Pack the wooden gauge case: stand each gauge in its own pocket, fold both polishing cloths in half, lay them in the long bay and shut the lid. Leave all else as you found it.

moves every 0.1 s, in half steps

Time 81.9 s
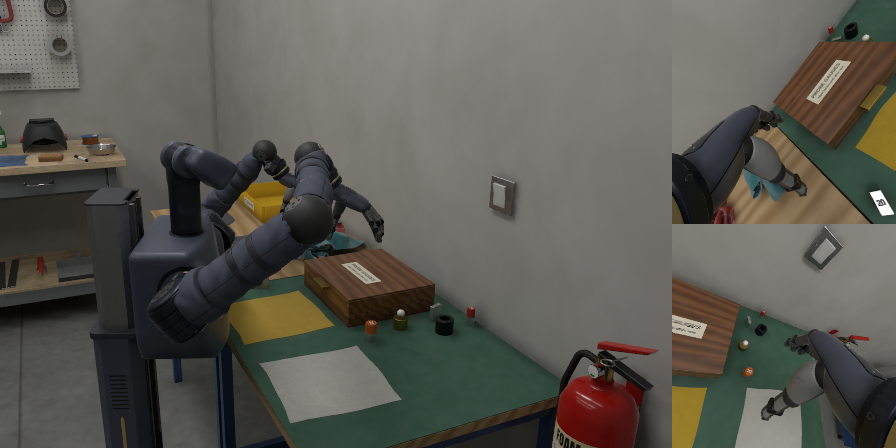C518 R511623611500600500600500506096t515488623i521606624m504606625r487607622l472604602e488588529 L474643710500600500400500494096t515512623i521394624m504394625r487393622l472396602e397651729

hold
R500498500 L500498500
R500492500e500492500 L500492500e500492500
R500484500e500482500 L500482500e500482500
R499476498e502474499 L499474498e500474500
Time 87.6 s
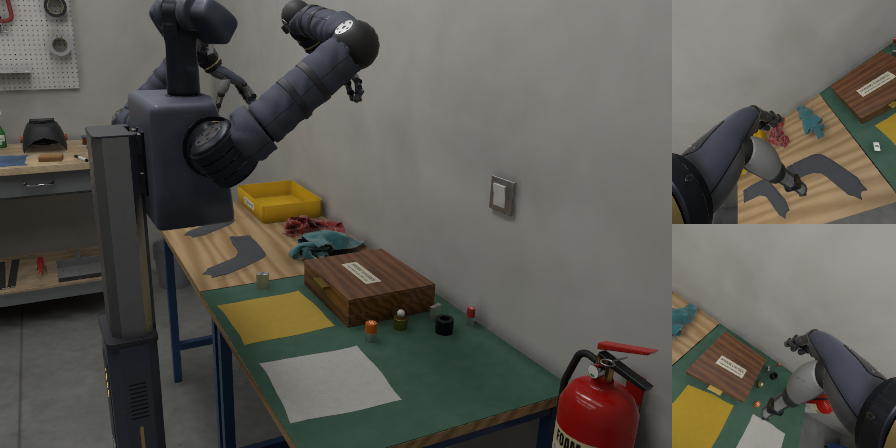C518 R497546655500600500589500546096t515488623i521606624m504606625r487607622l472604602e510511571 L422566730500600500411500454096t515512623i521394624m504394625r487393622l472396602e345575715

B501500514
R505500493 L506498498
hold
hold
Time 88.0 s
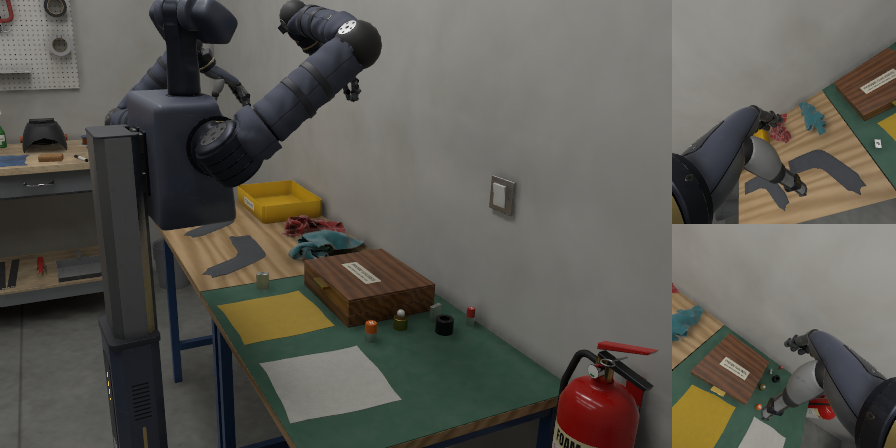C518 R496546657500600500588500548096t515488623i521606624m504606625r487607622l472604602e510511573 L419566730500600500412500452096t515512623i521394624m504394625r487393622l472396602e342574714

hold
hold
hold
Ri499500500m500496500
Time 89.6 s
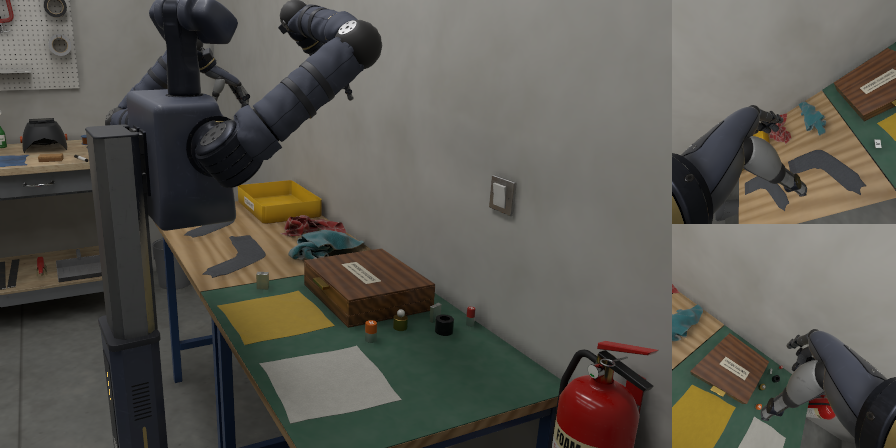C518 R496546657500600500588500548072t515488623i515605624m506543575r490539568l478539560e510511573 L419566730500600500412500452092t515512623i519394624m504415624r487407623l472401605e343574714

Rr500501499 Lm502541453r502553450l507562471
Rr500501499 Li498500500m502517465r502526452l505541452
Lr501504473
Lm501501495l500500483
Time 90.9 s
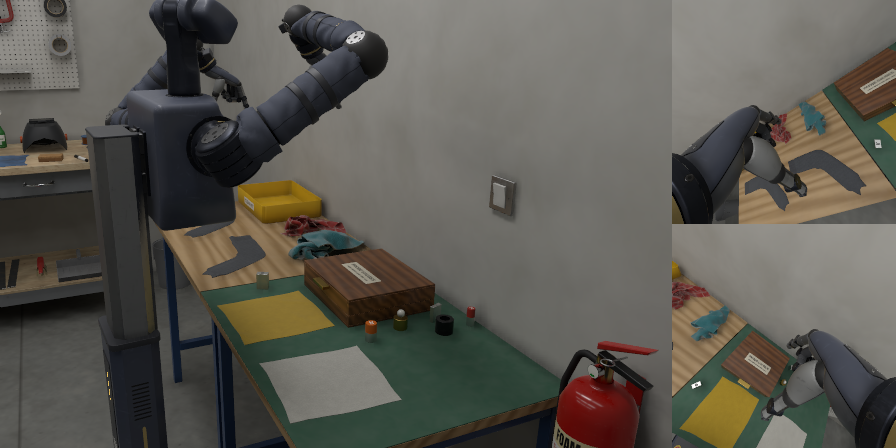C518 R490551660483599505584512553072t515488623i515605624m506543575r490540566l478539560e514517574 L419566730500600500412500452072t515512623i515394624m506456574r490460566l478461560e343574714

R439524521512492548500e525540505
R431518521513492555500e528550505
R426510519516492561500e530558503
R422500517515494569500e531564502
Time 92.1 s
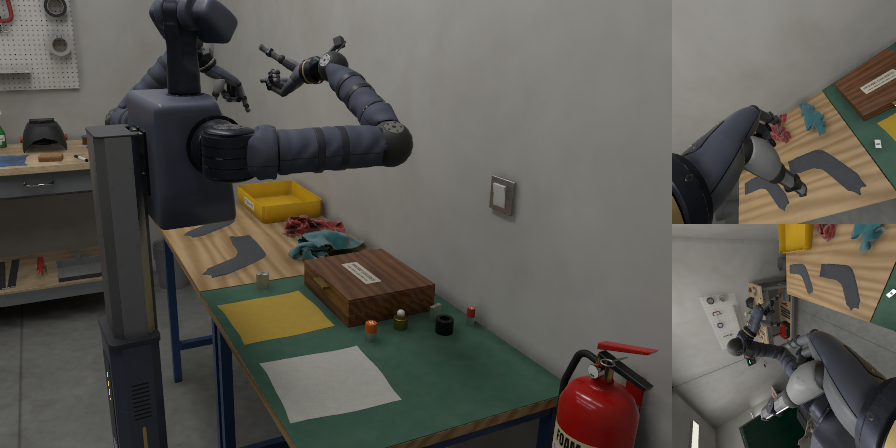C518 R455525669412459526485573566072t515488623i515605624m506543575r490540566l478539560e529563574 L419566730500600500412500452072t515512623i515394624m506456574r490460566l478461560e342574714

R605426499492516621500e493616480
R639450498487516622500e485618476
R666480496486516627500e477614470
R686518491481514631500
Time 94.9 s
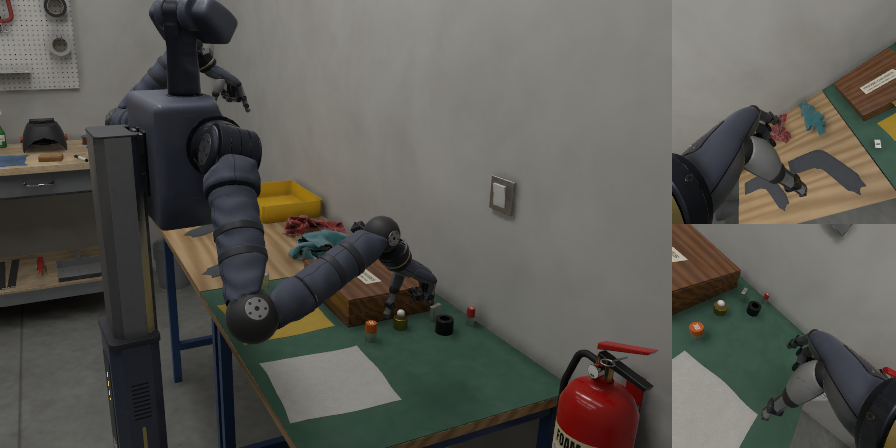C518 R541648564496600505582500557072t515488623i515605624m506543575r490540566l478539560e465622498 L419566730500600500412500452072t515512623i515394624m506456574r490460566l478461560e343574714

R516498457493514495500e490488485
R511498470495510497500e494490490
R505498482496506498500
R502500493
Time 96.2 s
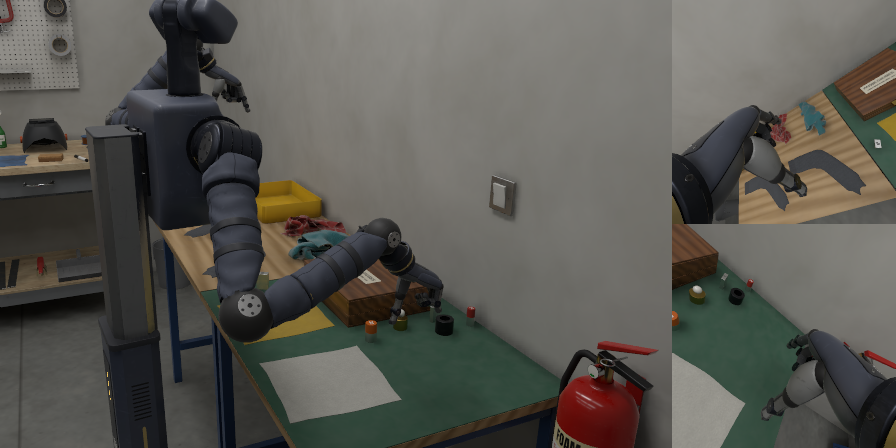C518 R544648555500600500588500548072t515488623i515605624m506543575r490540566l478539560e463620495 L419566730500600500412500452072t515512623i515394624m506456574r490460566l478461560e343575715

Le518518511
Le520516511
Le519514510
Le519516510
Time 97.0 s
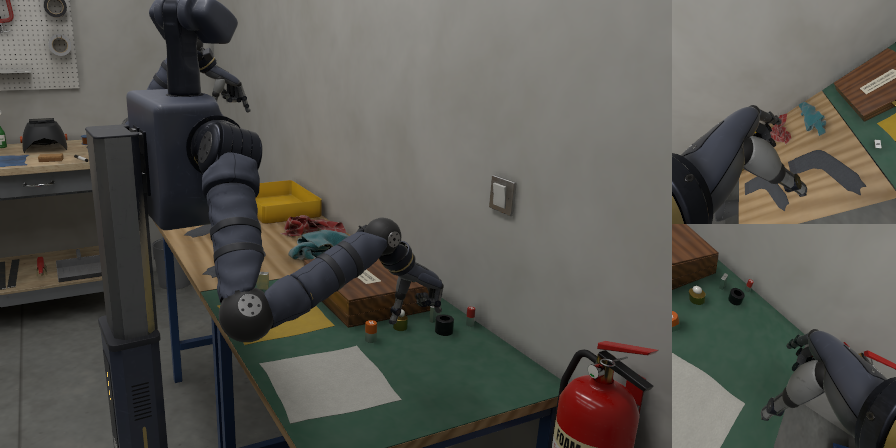C518 R544648555500600500588500548069t515489623i515603624m506543575r490540566l478539560e463620495 L420566730500600500412500452070t515511623i515396624m506456574r490460566l478461560e351581719

Rt500511501i500484501 L530526501500502494500t500488501i500513501
Rt500512500i500489500 L551544501503504492500t500487500i500514500
Rt500509500i500490500 L568558502505506488500t500488500i500513500
Rt500511500i500495500 L578566501505506485500t500487500i500513500
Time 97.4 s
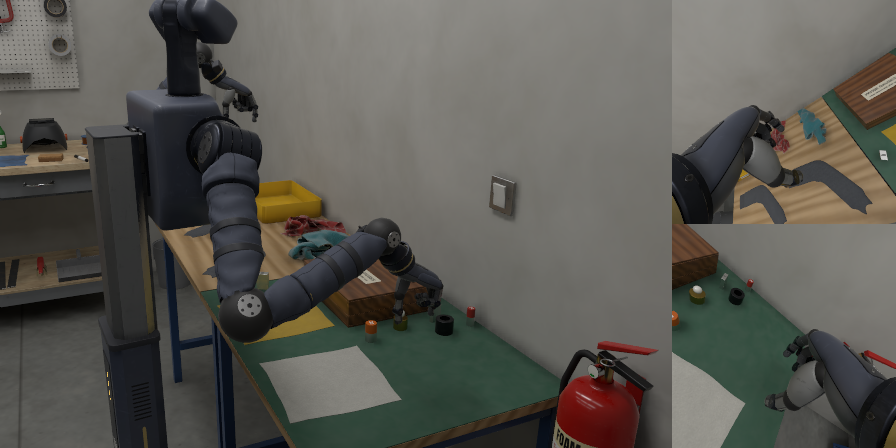C518 R544648555500600500588500548045t515504625i515584626m506543575r490540566l478539560e463620495 L430574731506600502411506455044t515495624i516414625m506456574r490460566l478461560e351586717

Rt500510500i500496500 L581568501505506485500t500487500i500507500
Rt500505500i500494500m500500499l501500499 L581568501507506483500t500493500i500507500m500500499r500500499l501500499e499524490
Rt500498500i500499500l501500500 L579570500505506482500t500502500i499500500m500501500r500500499l501500500
Rt500501500i500497500 L580570497505506482500t500498500i500503500r501500500
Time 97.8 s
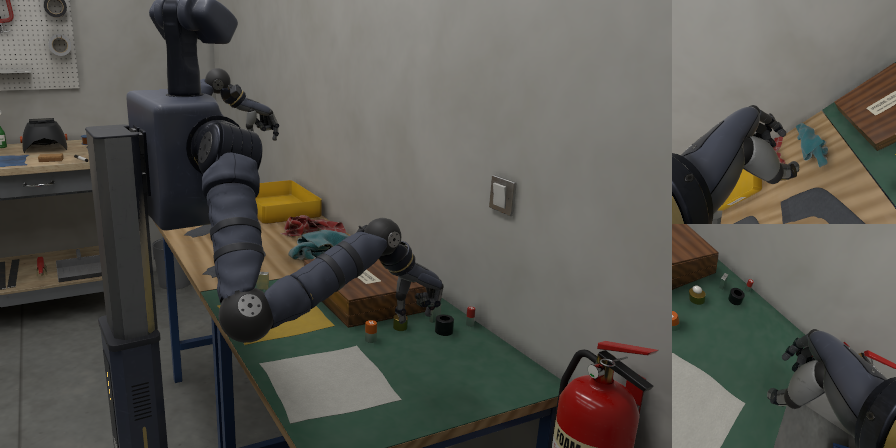C518 R544648555500600500588500548034t515512625i515578626m506543574r490540566l479539560e463620495 L446587731515599505410516459029t515484624i515423625m506456574r490460566l479461559e351590716

Rt500515498i501486498m500500498r500500498l500500498 L578572493505506482500t500491499i500509499m500500499r500500499l500500499
Rt500503500i500501500m500500501r501500500l500501500 L576574487505506482500t500499500i500501500m500499500r500500501l500501500
Rm500500501r500500501l500500501 L571576478505506482500t500499500i500499500l500500501
Rt500494500r500500501l500500501 L565576468507506481500m500500501r500500501l500500501
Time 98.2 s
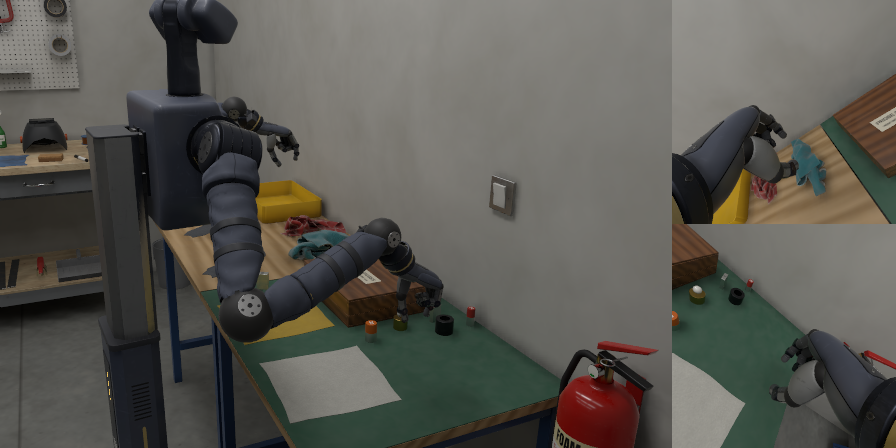C518 R544648555500600500588500548029t515516625i515576626m506543574r490540566l479539559e463620495 L464605728528596508411529464026t515482624i515425625m506456574r490460566l479461560e352590716

Rt500498500 L558578457507506481500
L548578445505508482500
L541576435505508482500
L532574427507506483500
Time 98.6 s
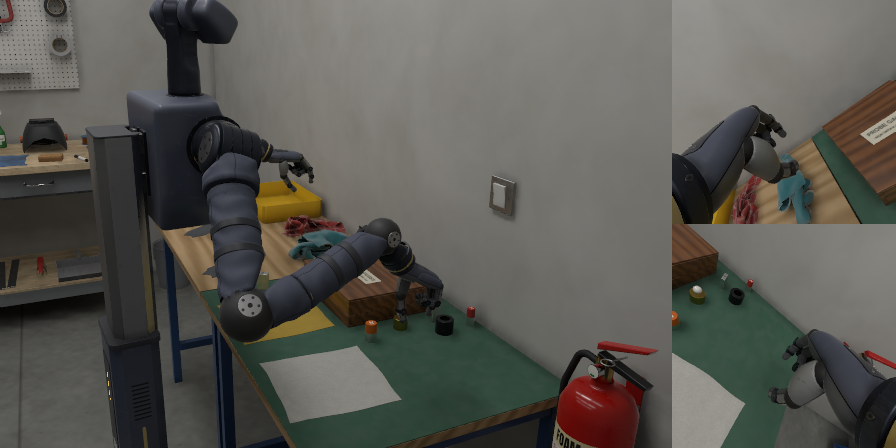C518 R544648555500600500588500548032t515514624i515579626m506543574r490540566l479539560e463620495 L474620719539592510413540470026t515481624i515425625m506456574r490460566l479461560e356602712

L524570421505506485500
L513566414505506485500
L507564411505506485500
L502562411504506486500
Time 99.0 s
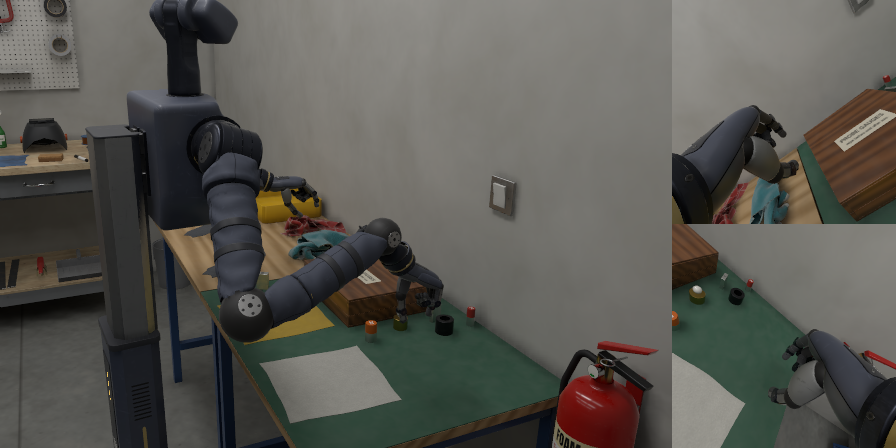C518 R544648555500600500588500548032t515514625i515579626m506543574r490540566l479539560e463620495 L479634702550586512417551475026t515481624i515425625m506456574r490460566l479461560e356622693

L501560409504506486500
L499560411505506488500
L499560411504506489500
L501560409504506489500
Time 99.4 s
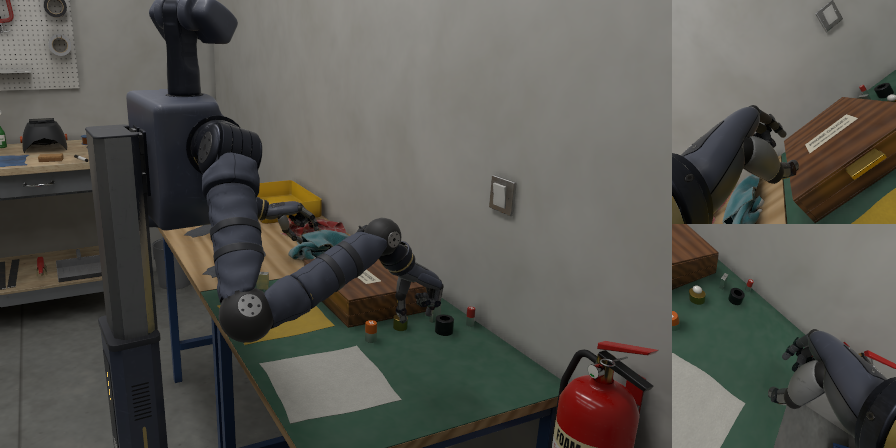C518 R544648555500600500588500548032t515514625i515579626m506543574r490540566l479539560e463620495 L480647683558580512422559481026t515481624i515425625m506456574r490460566l479461560e353631669

L501562409504506486500
L500562412504506486500
L504566422504504489500
L515576447502504493500
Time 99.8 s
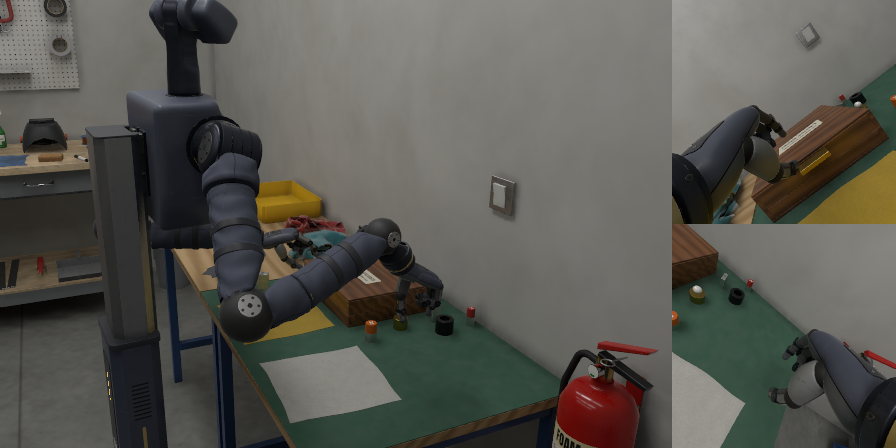C518 R544648555500600500588500548032t515514625i515579626m506543574r490540566l479539560e463620495 L481660664566574512427567486026t515481624i515425625m506456574r490460566l479461560e353633645

L524578476502502496500
L524560497500502497500
L515538505
L507518505
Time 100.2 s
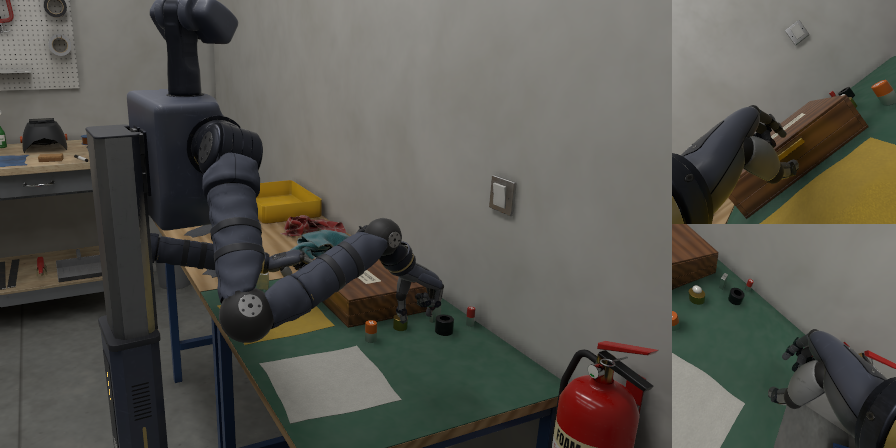C518 R544648555500600500588500548032t515514625i515579626m506543574r490540566l479539560e463620495 L485674659569572512429570488026t515481624i515425625m506456574r490460566l479461560e360636639

hold
hold
hold
L515500508
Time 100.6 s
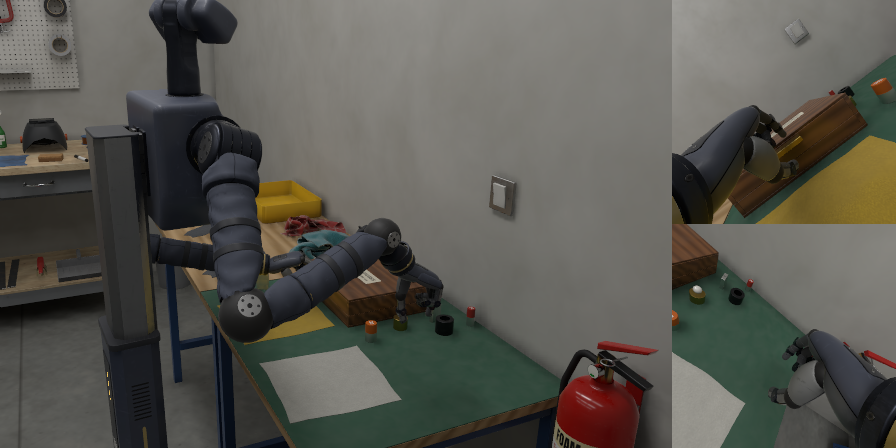C518 R544648555500600500588500548032t515514625i515579626m506543574r490540566l479539560e463620495 L486675659569572512429570488026t515481624i515425625m506456574r490460566l479461560e360636640

L529500515
L541498520
L544490520
L532464515
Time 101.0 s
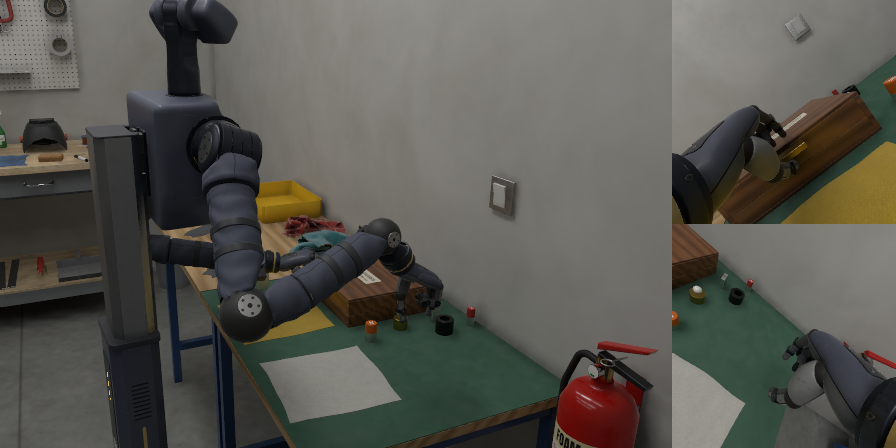C518 R544648555500600500588500548032t515514625i515579626m506543574r490540566l479539560e463620495 L493675663568572512429569488027t515483624i515425625m506456574r490460566l479461560e367640644

L519436510
L519410510
L527394513t499494500
L536390517
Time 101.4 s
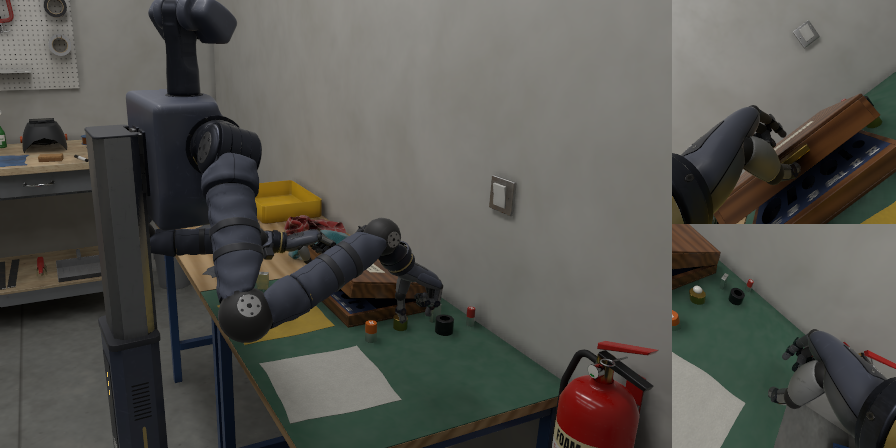C518 R544648555500600500588500548032t515514625i515579626m506543574r490540566l479539560e463620495 L498658665568572512429569488030t516486625i515425625m506456574r490460566l479461560e369640652

L544392520t499493499e551510567
L552398523t499493499e569510570
L559402528t499493499e582506567
L564410531e594502562
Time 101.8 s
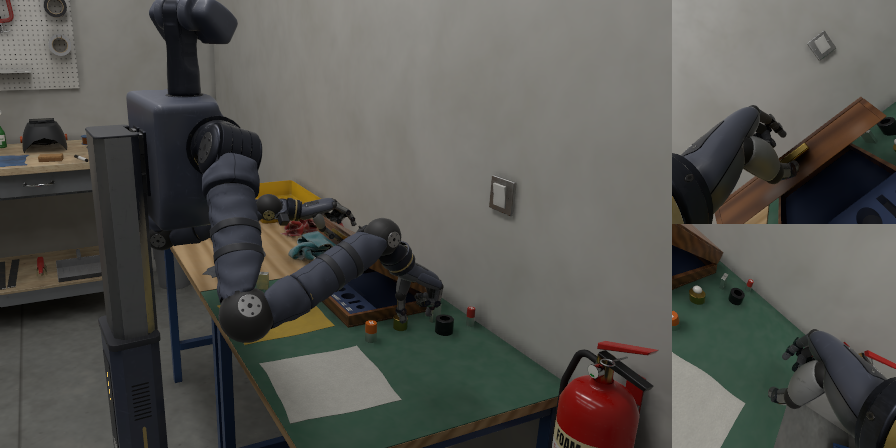C518 R544648555500600500588500548032t515514625i515579626m506543574r490540566l479539560e463620495 L507639669568572512429569488027t515483624i515425625m506456574r490460566l479461560e382642666

L570416532e601494558
L576424535e605486554
L582430540e606478548
L586440541t500495500e603470542
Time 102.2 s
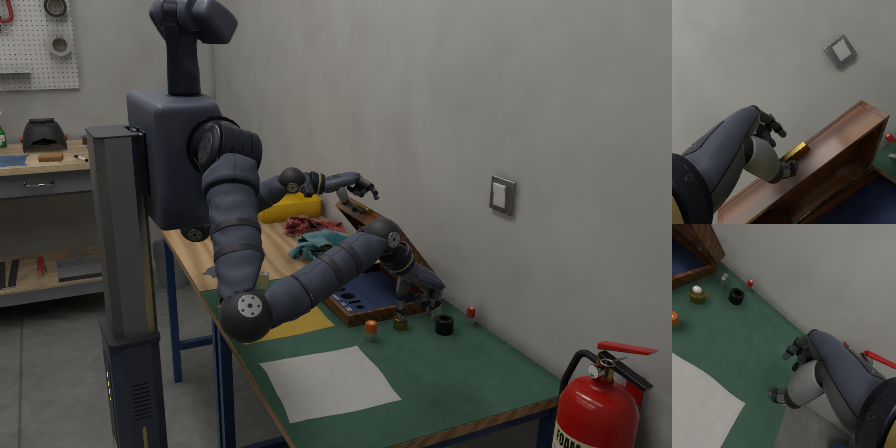C518 R544648555500600500588500548032t515514625i515579626m506543574r490540566l479539560e463620495 L525620678568572512429569488026t515481624i515425625m506456574r490460566l479461560e404640678

L591448543e599464538
L592458542e593460533
L589466542
L576478535t500498499e564460524
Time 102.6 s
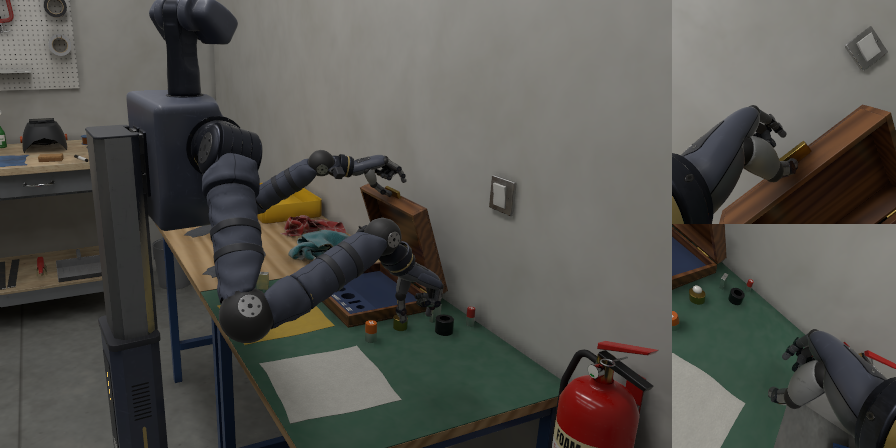C518 R544648555500600500588500548032t515514625i515579626m506543574r490540566l479539560e463620495 L545611687568572512429569488023t515479624i515425625m506456574r490460566l479461560e424631685

L559486528e546460531
L547492523t499500500e534466526
L540494521t500501500e530474513
L533498516e525482505
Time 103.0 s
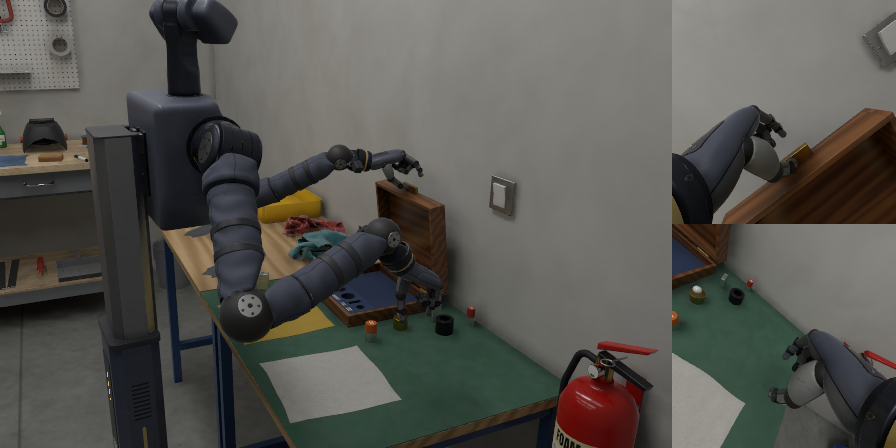C518 R544648555500600500588500548032t515514625i515579626m506543574r490540566l479539560e463620495 L556609692568572512429569488024t515479624i515425625m506456574r490460566l479461560e433624691

L526500512t500501500e520486501
L515500505t500501500
hold
L498500501t500501500
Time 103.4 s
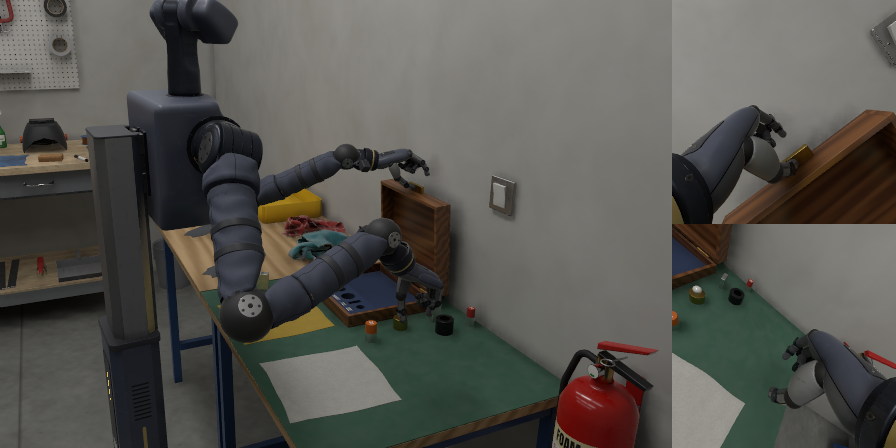C518 R544648555500600500588500548032t515514625i515579626m506543574r490540566l479539560e463620495 L560609694568572512429569488025t515481624i515425625m506456574r490460566l479461560e436622691

hold
hold
hold
R501504513 L485500492
R501508531 L464498483
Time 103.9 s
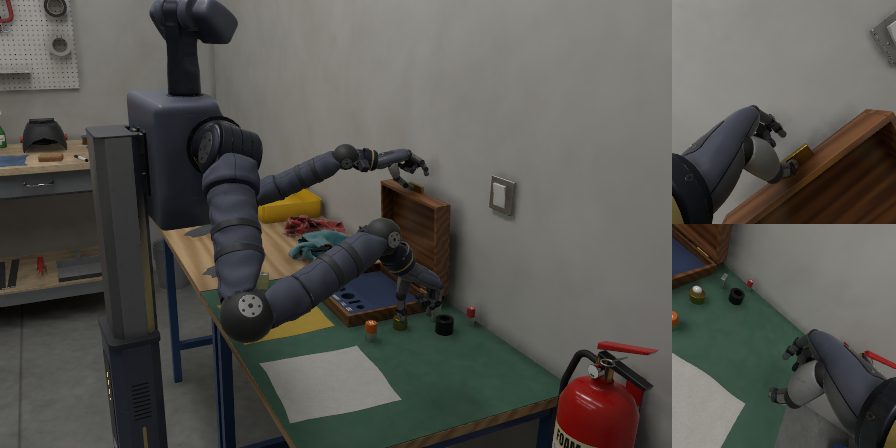C518 R544648555500600500588500548032t515514625i515579626m506543574r490540566l479539560e463620496 L560609694569572512429570488026t515481624i515425625m506456574r490460566l479461560e435622691

R499516557500502500500 L434498476
R499522578 L411500474498498504500
R499526594499502498500 L399510490498496510500
R500528598 L399522512496494514500
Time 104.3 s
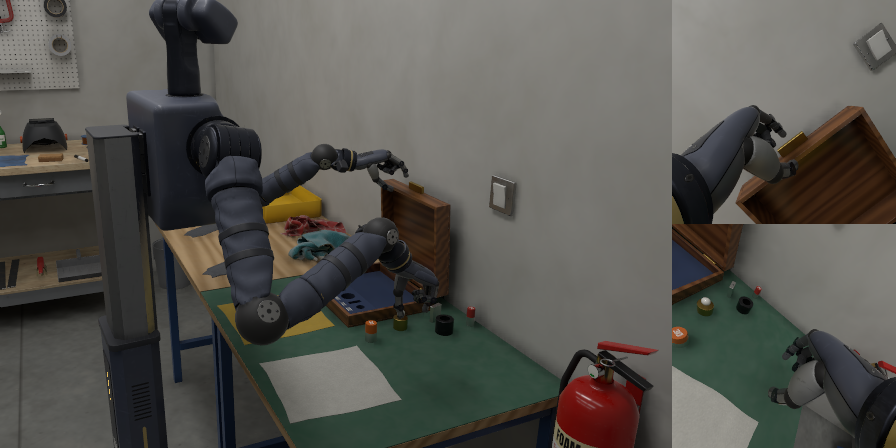C518 R544652569499600500588501547032t515514625i515579626m506543574r490540566l479539560e469626505 L544609689567573512428568486026t515481624i515425625m506456574r490460566l479461560e423629690

R500530601502502499500 L402534530493492519500
R499530599502504499500 L405538543492492521500
R500528598 L406540547493492522500
R500528598500502500500 L406540547493492522500e418488537
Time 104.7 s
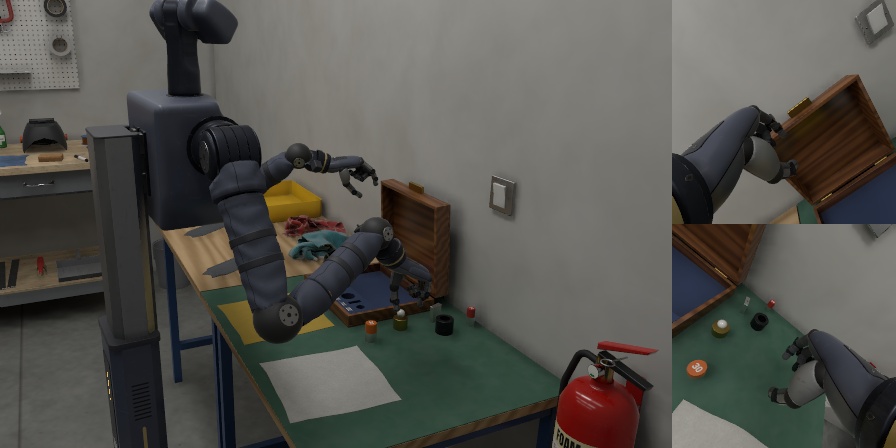C518 R545659593500600500589500545032t515514625i515579626m506543574r490540566l479539560e474634522 L520617697555583512420556478026t515481624i515425625m506456574r490460566l479461560e405631696

R500530598500502500500 L406540545491490524500e417482535
R500530598 L408540546491490524500e418478531
R499528596502502499500 L408540546493492522500
R501530595 L408540546493492522500
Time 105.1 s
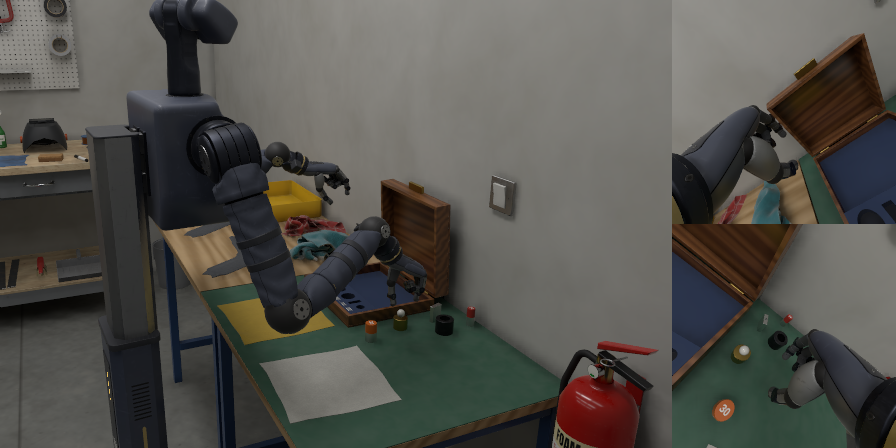C518 R545666614500600500590500544032t515514625i515579626m506543574r490540566l479539560e477639540 L500626706540591510414541470026t515481624i515425625m506456574r490460566l479461560e387626703

R501534589500504500500 L408538546493490522500
R499536578e519496552 L408540546493490522500
R500536545e517494520 L408540546493492522500
R501534513e503498500 L408540546491492524500
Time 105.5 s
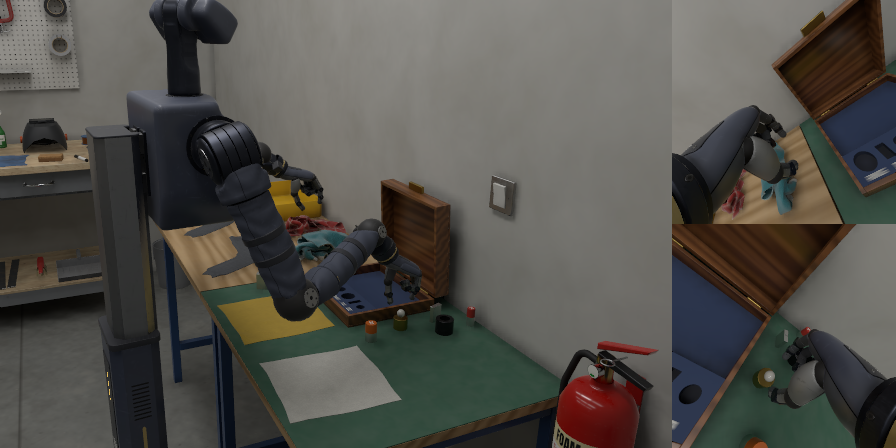C518 R545673630500600499591501542032t515514625i515579626m506543574r490540566l479539560e481638552 L479635716524597507411525462026t515481624i515425625m506456574r490460566l479461560e368618706

R499520498502500499500 L408538543493490522500
L408540543493490522500
L409540545493492522500
R500500500 L416538544494492521500
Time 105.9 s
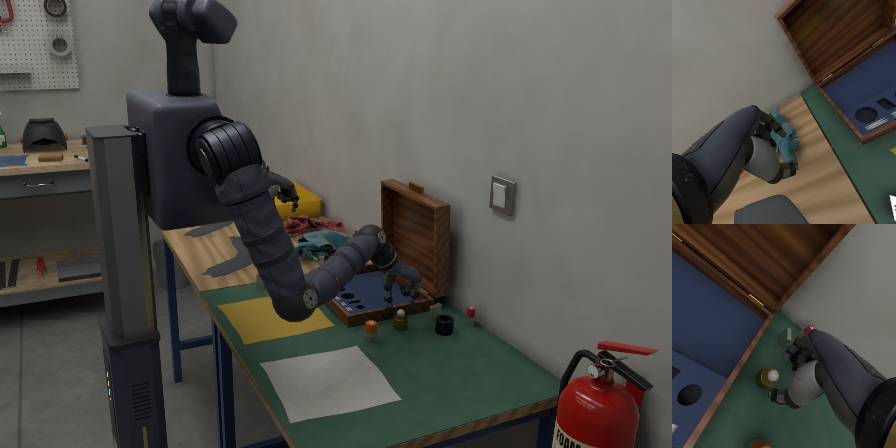C518 R545676630500600500591500542032t515514625i515579626m506543574r490540566l479539560e480639551 L458644725508600502411509455026t515481624i515425625m506456574r490460566l479461560e353607707

L437528534495492515500
L457518521496496511500
L479508510
hold
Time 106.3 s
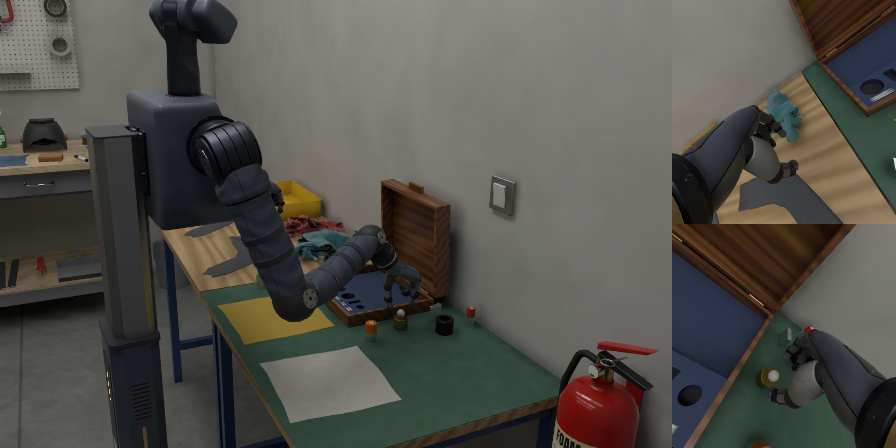C518 R545676630500600500591500542032t515514625i515579626m506543574r490540566l479539560e480639551 L448648731500600500412500452026t515481624i515425625m506456574r490460566l479461560e347603705

hold
hold
R502512499
R500526497
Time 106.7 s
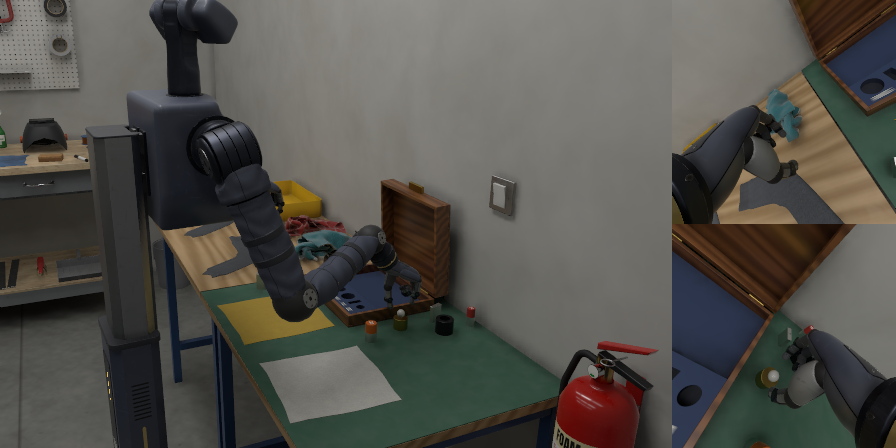C518 R545677630500600500591500542032t515514625i515579626m506543574r490540566l479539560e480639551 L448648731500600500412500452026t515481624i515425625m506456574r490460566l479461560e347603705

R500538497
R502542499
R502540499
R499532498
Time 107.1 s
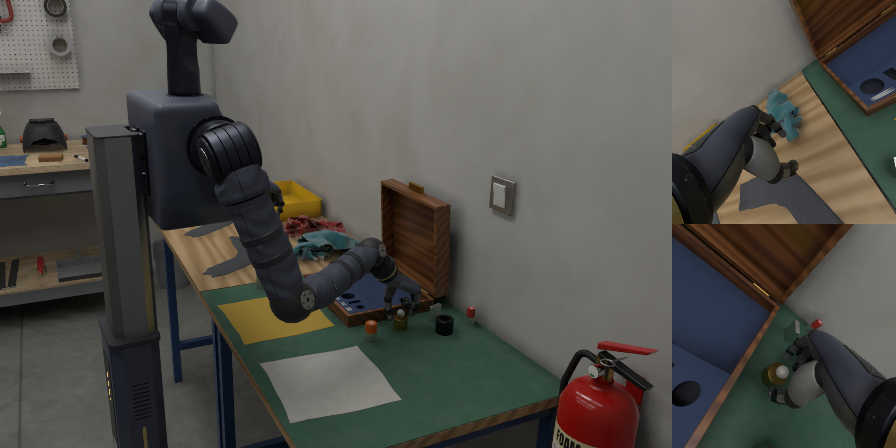C518 R545685629500600500591500542032t515514625i515579626m506543574r490540566l479539560e478639551 L448648731500600500412500452026t515481624i515425625m506456574r490460566l479461560e347603705

R499516498
hold
R500500500
Rt500509500i500491500
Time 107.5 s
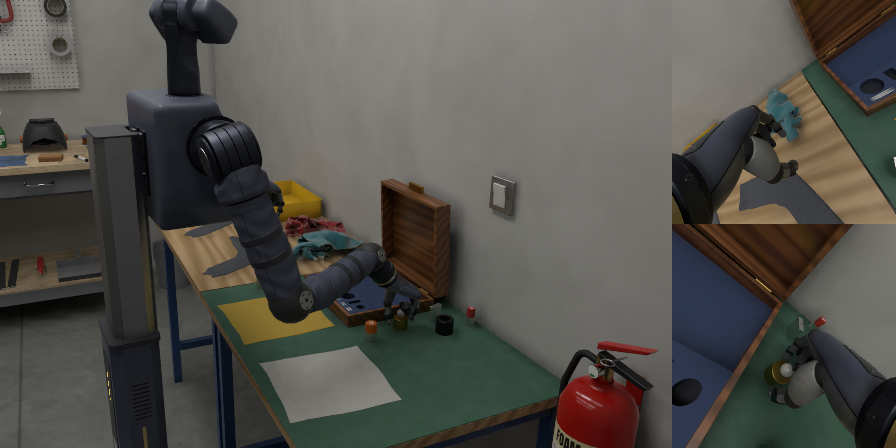C518 R545687629500600500591500542032t515514625i515579626m506543574r490540566l479539560e478639551 L448648731500600500412500452026t515481624i515425625m506456574r490460566l479461560e347603705

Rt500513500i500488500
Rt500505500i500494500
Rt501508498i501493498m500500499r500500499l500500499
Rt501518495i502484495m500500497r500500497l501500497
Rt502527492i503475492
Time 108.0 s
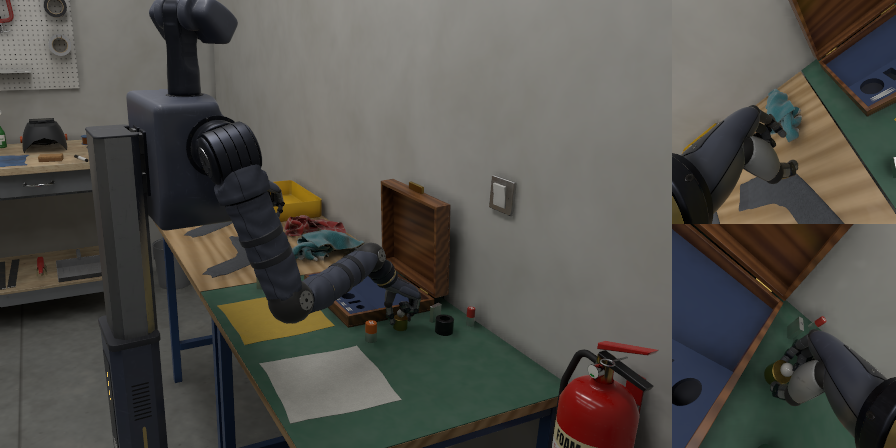C518 R545688629500600500591500542019t515523624i515570625m506543572r490540564l479539558e478639551 L448648731500600500412500452026t515481624i515425625m506456574r490460566l479461560e347603705

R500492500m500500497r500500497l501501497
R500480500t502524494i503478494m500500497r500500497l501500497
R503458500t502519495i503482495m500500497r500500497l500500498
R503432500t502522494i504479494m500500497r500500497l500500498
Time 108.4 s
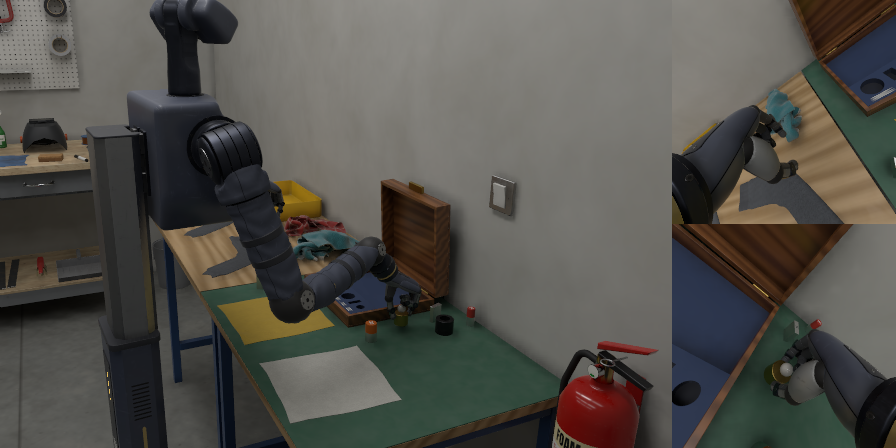C518 R545682629500600500591500542018t515523624i515570625m506543568r490540561l479539555e478639551 L448648731500600500412500452026t515481624i515425625m506456574r490460566l479461560e347603705

R489416509t502525492i504476492m500500497r500500497l500500498
R471416525501500502500t502528491i503473491m500500497l500501498e512496514
R452436545t503530490i503471489m500500497r500501498l500501498e519494515
R433466561504500502500e519492518
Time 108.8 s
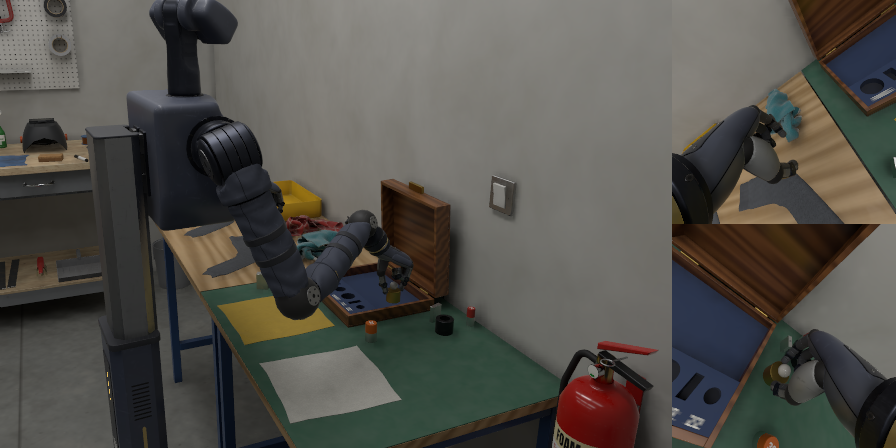C518 R538667636500600501591500542018t515524624i514570625m506543565r491540558l479541552e481638553 L448648731500600500412500452026t515481624i515425625m506456574r490460566l479461560e347603705

R423488570504500502500m500501498l500501499e521490521
R421496571505500503500t503529490r499501499l500501499e528486526
R423496570e517490535
R422498568503500503500t502528491i505473491m500501499r500501499e492498549
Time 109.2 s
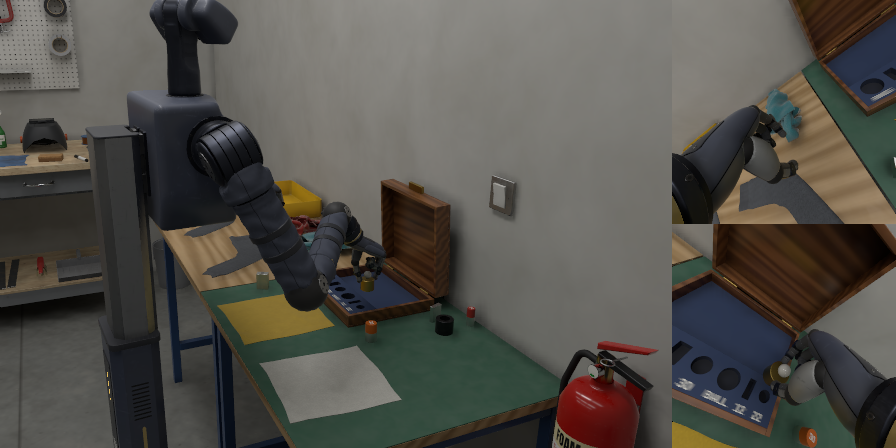C518 R523666649499600504591499542018t515524624i514570625m506544563r490541557l478542551e485636559 L448648731500600500412500452026t515481624i515425625m506456574r490460566l479461560e347603705

R428510563504500505500
R443534550
R464546532503498500500t502527491r499502499
R485542513
